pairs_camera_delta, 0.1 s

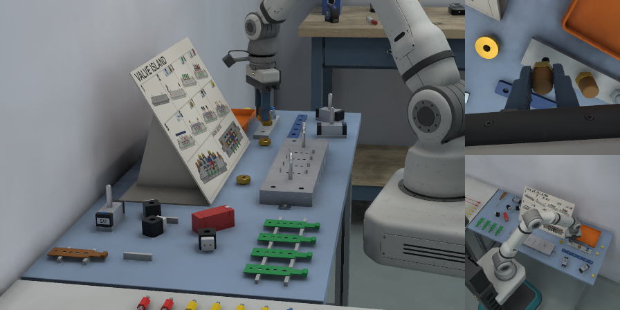R 76 -103 1957, 2 95 31, -34 -28 90, 23. Camera 566, -2 -95 -31

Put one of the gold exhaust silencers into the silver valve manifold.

position x=-1 y=-25 z=-46 rotation rx=-0.3 ry=-11.4 rz=-3.7 grip=-23
